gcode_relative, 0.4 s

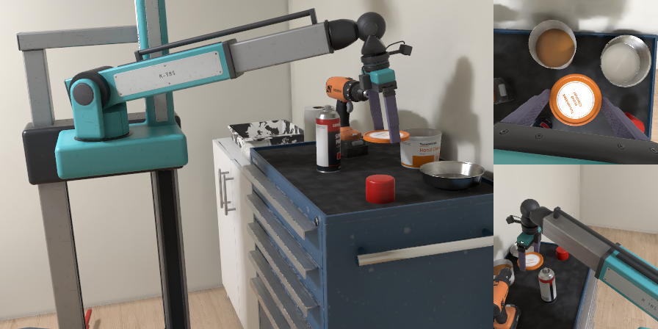R 375 700 112, 2 15 -99, 99 -12 0, 115. Camera 1833 8 470, -94 21 -26, 23 97 -5

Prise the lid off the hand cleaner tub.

G91 G1 X8.7 Y-17.8 Z-68.6 A0.2 B0.1 C0.4 S107.2
